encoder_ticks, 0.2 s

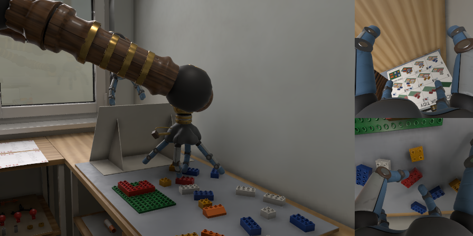R joints 29 67 -96 90 67 -85 24, 679 -51 61, -1 0 -100, 77 64 0, 40, tips 0 -30 179, 146 0 157, 0 30 178, -146 0 158. L joints -6 81 85 78 -70 -104 132, 725 556 253, 10 -23 -97, 92 38 0, 195, tips 0 110 179, 110 0 179, 0 -110 179, -110 0 179. Torso joints 364. Base. Camera 34 -1056 469, 52 84 -18, 85 -52 2
2377,2808,958,3075,2808,1086,2317,40,0,-30,179,146,0,157,0,30,178,-146,0,158,1985,2968,3011,2941,1254,865,3549,195,0,110,179,110,0,179,0,-110,179,-110,0,179,364,0,0,2048

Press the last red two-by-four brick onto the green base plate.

2378,2808,956,3077,2804,1089,2315,40,0,-30,178,146,0,158,0,30,178,-146,0,158,1985,2968,3011,2940,1254,866,3549,195,0,110,179,110,0,179,0,-110,179,-110,0,179,364,0,0,2048
